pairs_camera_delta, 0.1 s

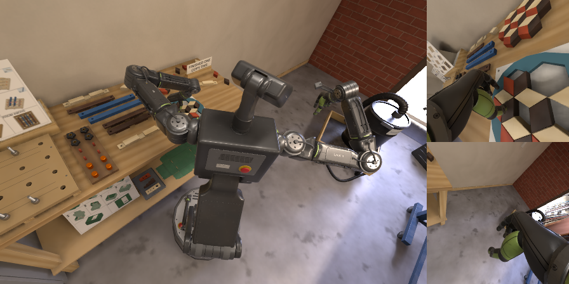R 524 -169 996, -15 60 79, 33 -72 61, 29, tips 15 16 124, 15 77 126, 7 43 74, -10 40 66, -22 39 59. L -238 -197 1171, -20 72 66, 94 33 -7, 26, tips 15 -19 124, 15 -75 125, 6 -43 73, -10 -41 63, -21 -39 58. Base. Camera 889, 14 -60 -79

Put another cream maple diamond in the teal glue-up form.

R: position x=+0 y=+0 z=+0 rotation rx=+0.1 ry=+0.0 rz=+0.0 grip=-1 thumb thumb_x=+0 thumb_y=+0 thumb_z=+0 index index_x=+0 index_y=+0 index_z=+0 middle middle_x=+0 middle_y=+0 middle_z=+0 ring ring_x=+0 ring_y=+0 ring_z=+0 little little_x=+0 little_y=+0 little_z=-1 | L: position x=+1 y=-2 z=-3 grip=+3 thumb thumb_x=+0 thumb_y=+1 thumb_z=+0 index index_x=+0 index_y=-2 index_z=+0 middle middle_x=+0 middle_y=+0 middle_z=+1 ring ring_x=+0 ring_y=+0 ring_z=+2 little little_x=+0 little_y=+0 little_z=+0
